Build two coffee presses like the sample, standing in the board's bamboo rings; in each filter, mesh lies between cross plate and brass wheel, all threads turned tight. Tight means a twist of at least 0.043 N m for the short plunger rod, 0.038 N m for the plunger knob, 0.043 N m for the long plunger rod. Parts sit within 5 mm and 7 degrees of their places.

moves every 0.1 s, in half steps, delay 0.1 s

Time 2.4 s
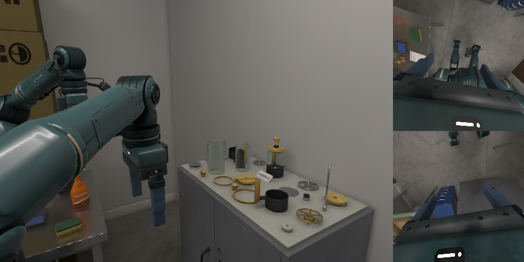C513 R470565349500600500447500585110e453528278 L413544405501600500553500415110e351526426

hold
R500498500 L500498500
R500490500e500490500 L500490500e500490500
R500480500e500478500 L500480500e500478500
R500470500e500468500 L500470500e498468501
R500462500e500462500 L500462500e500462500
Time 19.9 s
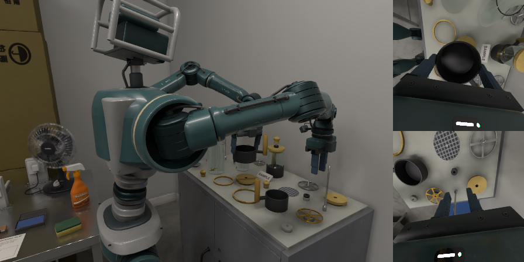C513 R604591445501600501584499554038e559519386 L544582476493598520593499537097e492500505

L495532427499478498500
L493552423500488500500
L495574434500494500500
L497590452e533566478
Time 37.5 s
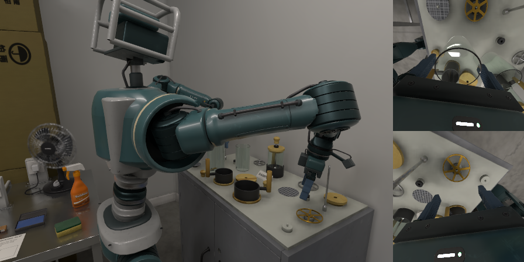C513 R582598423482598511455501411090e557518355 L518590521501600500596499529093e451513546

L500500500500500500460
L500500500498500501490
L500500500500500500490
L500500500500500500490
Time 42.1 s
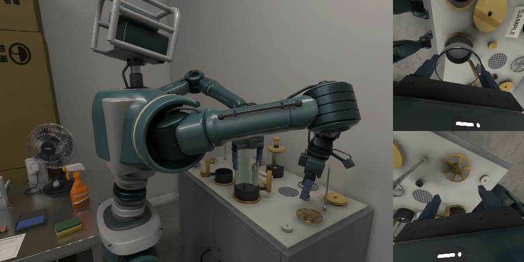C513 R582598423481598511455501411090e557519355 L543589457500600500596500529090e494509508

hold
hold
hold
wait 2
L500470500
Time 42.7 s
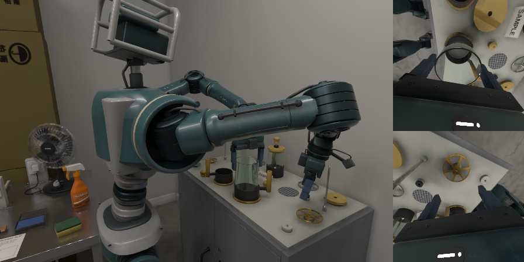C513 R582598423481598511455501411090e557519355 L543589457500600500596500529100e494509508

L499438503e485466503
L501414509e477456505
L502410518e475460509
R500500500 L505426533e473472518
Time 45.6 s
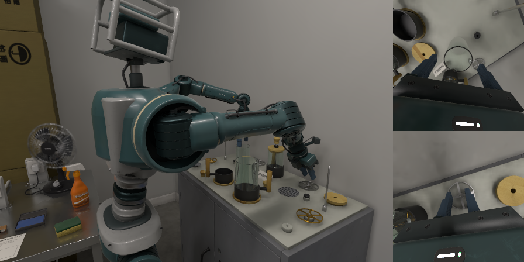C513 R613610477547585523542501409030e556533403 L552586526502600500548500588097e479514531

R501536502 L502534499
R499538503 L502542499
R500526500 L501536502
R501512497 L498528501
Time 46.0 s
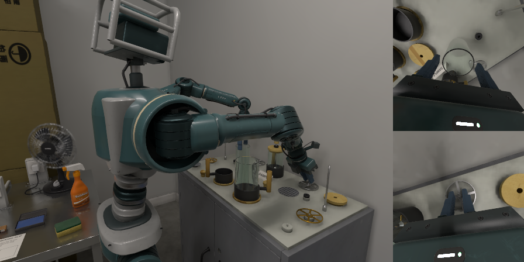C513 R613616478548585523542500409018e555537405 L553593526501600500547500588085e480518530

L499520498
L499512498
L500504500
R500500500
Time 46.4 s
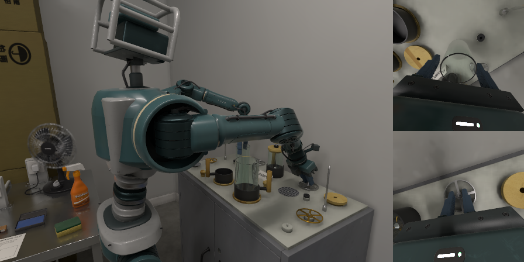C513 R613617477548585523542500409018e555538405 L552596526501600500547500588085e481519530

R500500500500500500482
hold
hold
hold
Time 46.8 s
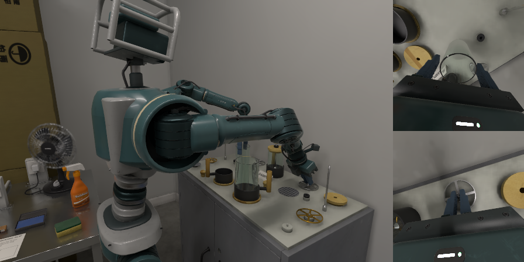C513 R613617477548585523542500409005e555538405 L552596526501600500547500588085e481519530

hold
hold
L500500500498500501460
L500500500498500501460
L500500500500500500460
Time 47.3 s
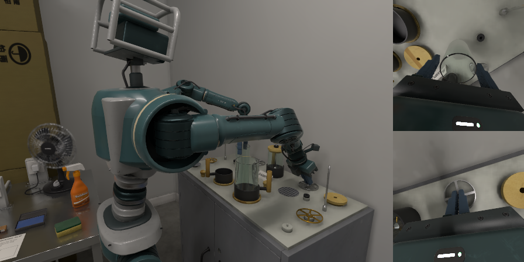C513 R613617477548585523542500409004e555538405 L552596527500600499547500588080e481520530

L502500499500500500460
L500500500500500500490
L500500500500500500490
L500500500500500500490
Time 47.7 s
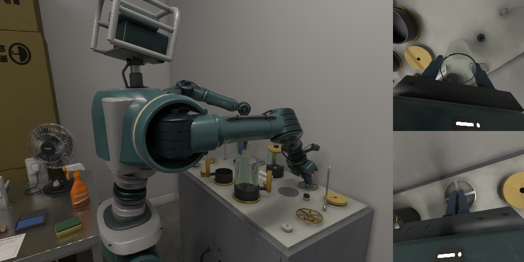C513 R613617477548585523542500409004e555538405 L552596526500600500547500588072e481520530

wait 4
R499470498 L499470498
R494440494 L496440493
R484428482 L485428481
R469438470500496500500 L473436465
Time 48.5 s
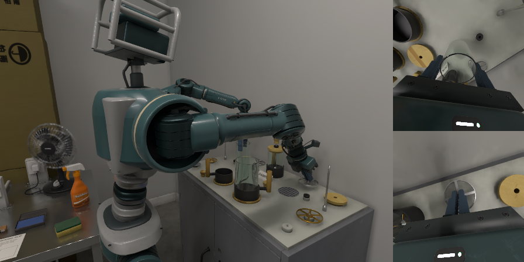C513 R612609477548585523542500409004e556530400 L552588525500600500547500588072e478514531

R460456464500472500500 L456452447e467450507
R452476460500448500500 L445468431e464452507
R438486445501440502500e519490383 L437478422e466460506
R425484437501440502500e511498374 L435482418e469462501
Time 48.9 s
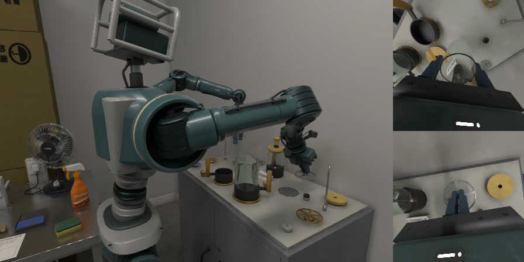C513 R601600466539584537568500427004e560521381 L540579511501600500547500588072e471504533

R421484434500440500500 L436482420
R423486438500438500500 L439484425
R436498446500442500500 L452492441
R447510456500452500500 L465504458
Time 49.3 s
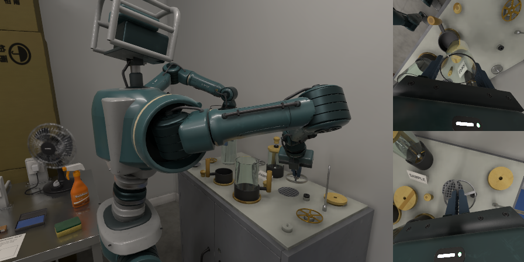C513 R587597454523584549591500458004e559521358 L528576496501600500547499588072e466498532

R460532464498472501500 L482522476
R470550472499490503500 L493532490
R481562482e501542487 L498524497
R492560491500500500500e503538498 L500508500
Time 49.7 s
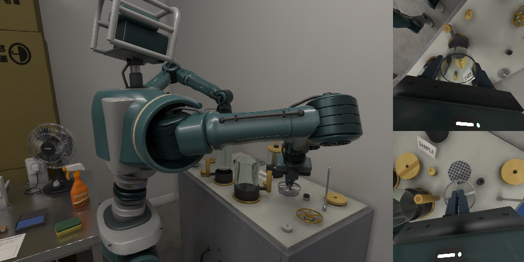C513 R579605447514584552597500474004e558527352 L524581492500600500547500588072e467499532

R498538497
hold
hold
hold
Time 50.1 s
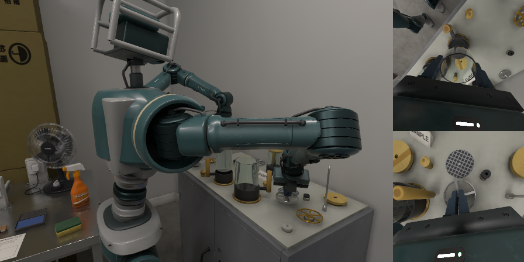C513 R578612447514584552597500474004e558530352 L524581492500600500547500588072e467499532

hold
R502512499 L500508500
R502526499 L500516500
R501528497 L500518500
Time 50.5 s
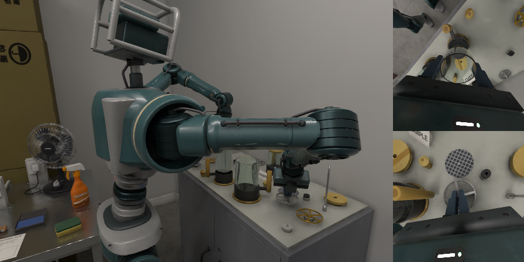C513 R578615446514584552597500474004e558531353 L524583492500600500547500588072e468500532

R500518500 L500514500
hold
R500502500500500500511
hold
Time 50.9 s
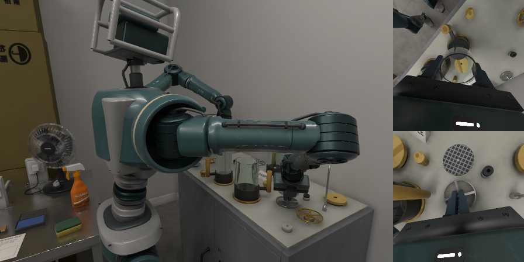C513 R578617446514584552597500474009e559533353 L524585492500600500547500588072e468501532

hold
hold
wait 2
L500520500
L500538500
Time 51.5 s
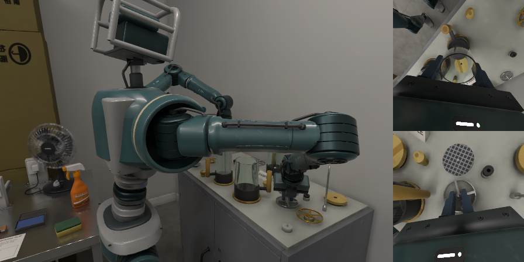C513 R578617446514584552597500474015e559533353 L524586492501600500547500588072e469501532

L500542500
L502534499e516510495
L500524500
L500516500
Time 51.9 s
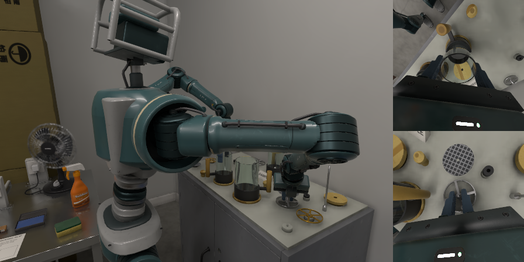C513 R578617446514584552597500474015e559533353 L525594492500600500547500588072e472504532

hold
L500502500500500500510
hold
hold
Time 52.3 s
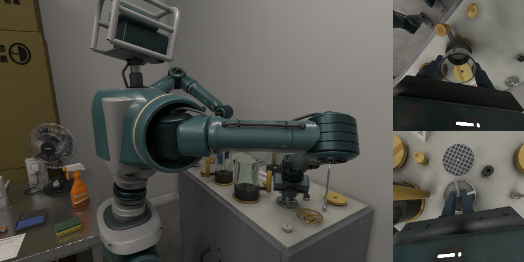C513 R578617446514584552597500474015e559533353 L525595492501600500547500588081e472505532

hold
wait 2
R500470500 L500468500
R500438500 L501436502
R500410500 L507418507
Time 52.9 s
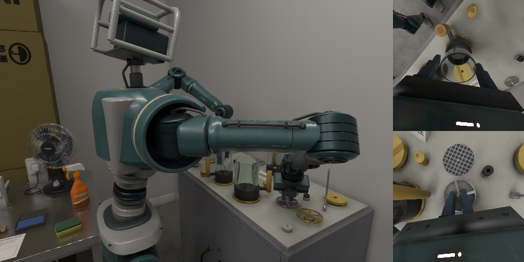C513 R578613447514584552597500474015e558530351 L525591492500600500547500588082e470502532

R499400498e489456479 L515420516500498500500
R499394503e487450480 L531442530499494498500
R502402506498500501540 L545472543497488492460
R506426513494500502540 L562502555493472483460
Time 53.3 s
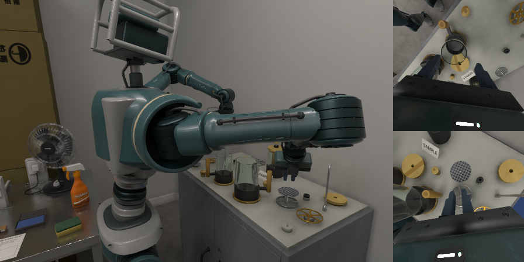C513 R578591446514584552597500474017e555520347 L529576497502600499545500589082e466499533

R510452520489500502540 L578520568490460473460e495524518
R513478527480498506540 L584530574490458471461e502528513
R515500531469498508540 L584532577494462473500
R518518538465496509540 L584532577498466475500
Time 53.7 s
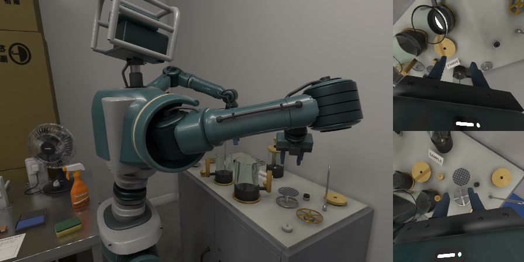C513 R581582451511590542597500475053e558516359 L546580511521598495519501598047e467506536

R518530543465496509540 L585532578500468474500
R518536538465498509539 L585534578501466476500e527550501
R516538532465498509500 L582534578502464475500e529552497
R514544529468498506500 L578532576505460471500
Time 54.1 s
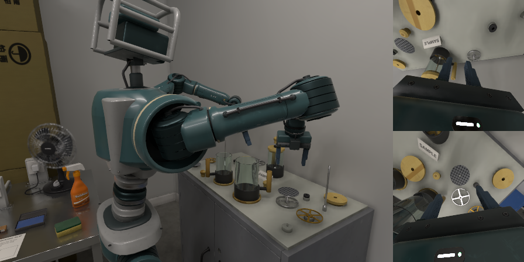C513 R584589459504599517597500477089e559518383 L564587528538593502493501600031e473516536

R513554527474498505500 L572536570506460470500e531546489
R512574526485500503500 L559554554505474478500e535560487
R510590520 L545572540
R507584510499500498500 L527576523
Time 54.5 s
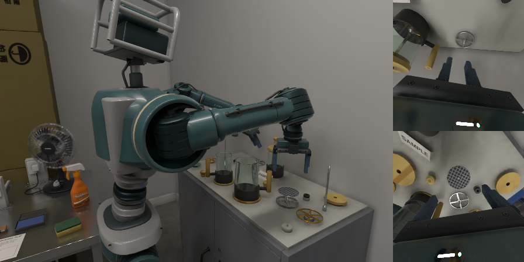C513 R587603465499600501598501478105e557529400 L578597542551585514471501596031e480528532

R504564502 L513566508502500499500
R500534500 L504538502
L502514499
hold
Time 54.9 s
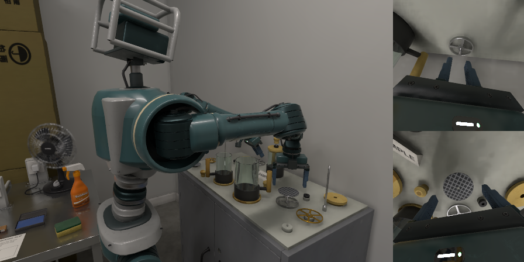C513 R587614466500600501598500478105e556534402 L581608544551585515470501596031e483535530

hold
hold
R501520502500500500488 L500518500500500500488
R499536503 L500534500
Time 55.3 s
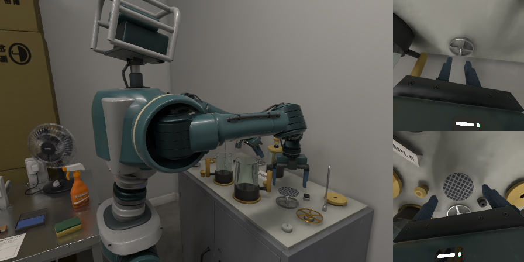C513 R587614466500600501598500478105e556535402 L581609544551585515470501596031e483536530

R499538503 L500538500
R500526500 L502526499
R499514498 L500512500
L500504500
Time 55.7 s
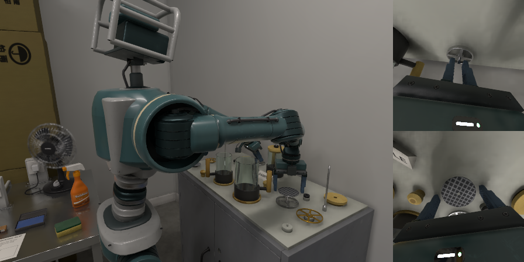C513 R587621466500600501598500478093e555539403 L581616544551585515471501596019e484539529

R500504500500500500500
hold
R500504500500500500481 L500500500500500500482
hold
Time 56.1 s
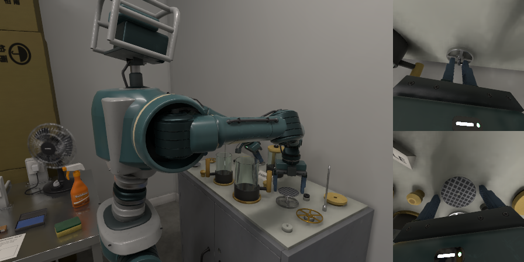C513 R587621466500600501598500478093e555539403 L581616544551585515470501596018e484540529

hold
hold
hold
hold
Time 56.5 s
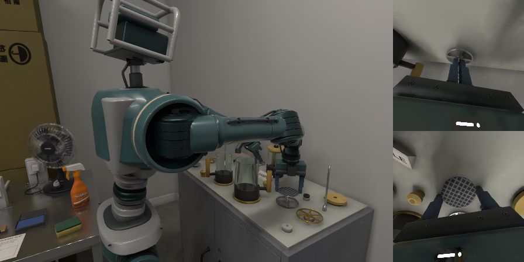C513 R587621466500600501598500478079e555539403 L580616544551585515470501596004e484540529

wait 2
R500474500 L499466498
R502442499 L493434497
R502412499 L475422495
R496402498 L453434490
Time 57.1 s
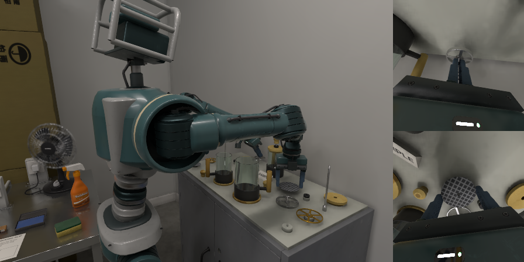C513 R587610466500600501598500478079e556532401 L578605543551584515471501596004e480531533

R493402490500494500500e502434475 L430454484e434450545
R489412476500482500500 L411474477e420468550
R482430457500460500500 L397490474e409484550
R474446443498442501500 L393498472e407492544
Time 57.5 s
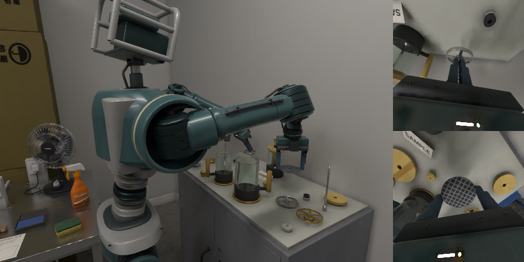C513 R585592461501600501600499493079e558519392 L560598539552584516471500596004e464523543

R472460435498434501500 L392502473
R472470435500434500500 L392504473
R476490449501448502500 L392506473e405520526
R484514465498464501500 L398510476
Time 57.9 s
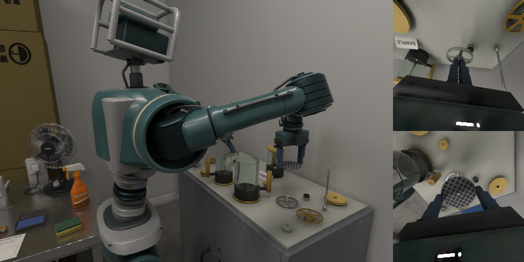C513 R579585448501600502592499538079e559514376 L537598533552584516471500596004e444524550

R491546482498482501500 L420526483
R496572491498494501500 L445544488
R499592496 L470556494
R502596499 L486558497
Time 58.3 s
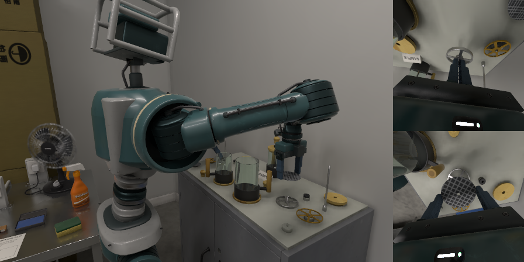C513 R578602445500600501589500546079e560521375 L524607531552584516470500596004e434530552

R500582500 L496538498
R500560500
R500532500502500499500
hold
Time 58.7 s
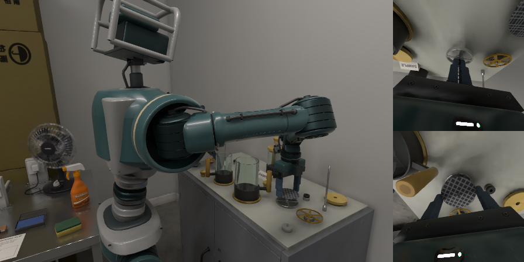C513 R578613445500600501589500546079e561528377 L524611531552584516471500596004e435532552

R500500500
hold
hold
R500506500 L498514501
R499512498 L499526503e499520503
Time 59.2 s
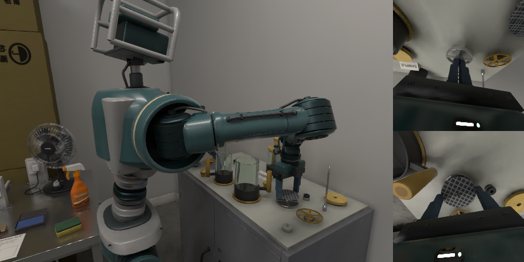C513 R578613445500600501589499546079e561528377 L524612531552584516470500596004e435532552

R499516498 L499526503e501520502
R500512500e500500507 L500516500e502512499
R500506500 L500508500
L500502500500500500511
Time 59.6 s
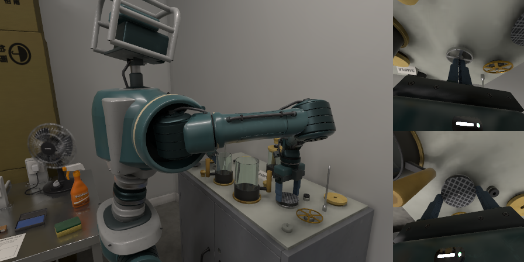C513 R578616445500600501589499546079e561529378 L524615531552584516470500596005e435535552

hold
hold
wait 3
R500506500
R500514500
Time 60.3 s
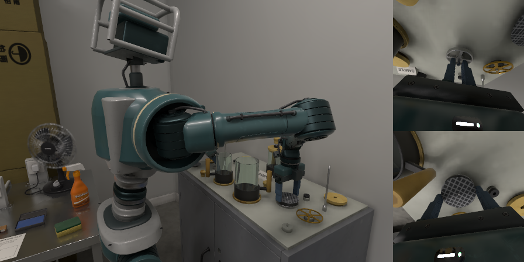C513 R578616445500600501589499546079e561529378 L524616531552584516470500596015e435536552

R500518500
R500516500
hold
R500502500500500500511
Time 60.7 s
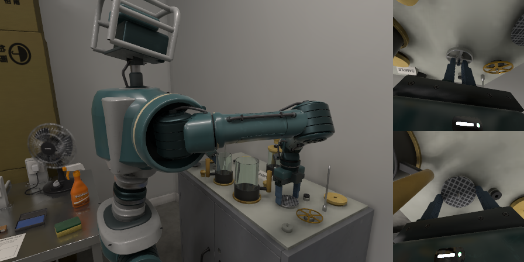C513 R578619445500600501589499546079e561531379 L524616531552584516470500596015e435536552

hold
hold
hold
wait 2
R500470500 L500474500
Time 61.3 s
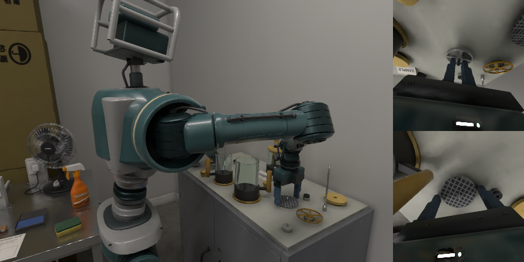C513 R578619445500600501589499546090e561531379 L524616531552584516470500596015e435536552

R500438500 L497448502
R500412500 L486438504
R501400494 L477448508499498503500
R505396482 L467470512496484512500
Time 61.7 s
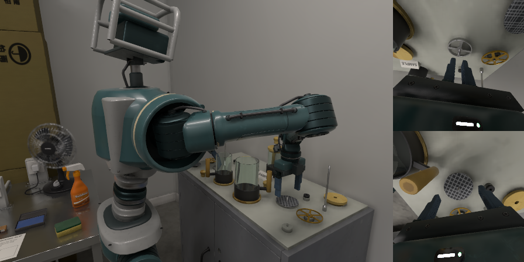C513 R578602445500600501589499546090e560522375 L521604532551584516470500595015e429532552

R511402466500498500515 L457490514491466523540
R520414446498496501500e487458447 L441508519482450531540e502486499
R524428431498492501500 L424518523476438537540
R526450426498490501500 L413524524470434539540
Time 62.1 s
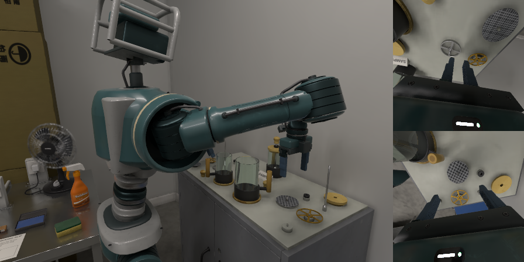C513 R581585436500600501588499548103e558514363 L510604536530593518444502583031e428529552

R526474426500492500500 L413524524467436534540
R520504439500494500500 L428522518470448524540
R515532457 L448516512478462517534
R509566477497498499500 L471510507489478509500
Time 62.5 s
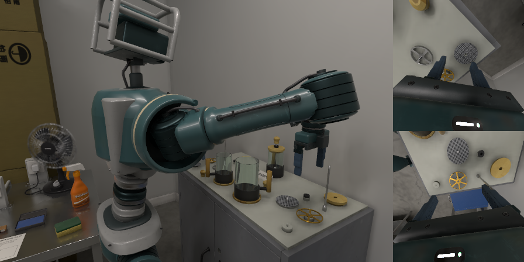C513 R586581422500600501585499553105e556515352 L494609540504600503415502552067e421531552

R505588490e509528506
R502600496e510532512 L500500500500500500500
R500598500e510538512
R500584500e509534513
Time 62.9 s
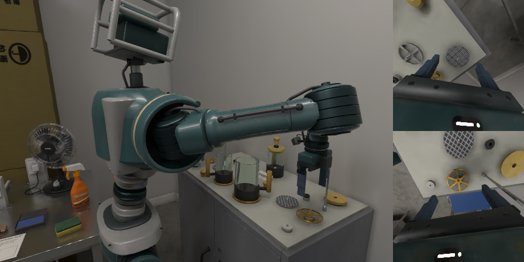C513 R587600419501600500585499553105e558523354 L491610540501600500412501547087e420531552

R500562500
R500532500
hold
hold
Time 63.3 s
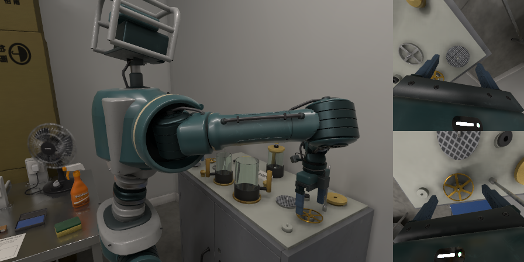C513 R587611420501600500585499553105e559526356 L491610540501600500412501547087e420532552

hold
hold
R500518500501500502488 L502520499500500500488
R499536498 L502538496
R500538500 L501538497
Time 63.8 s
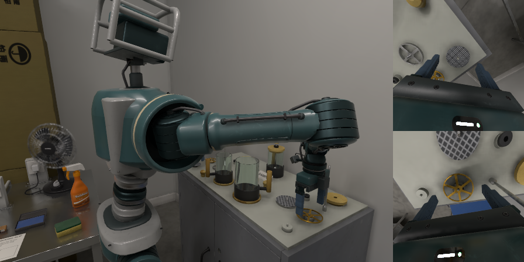C513 R587614419500600501585500553098e559528356 L492613540501600500412501547083e422533552

R500526500 L502526499
R500512500
L500504500
R500500500
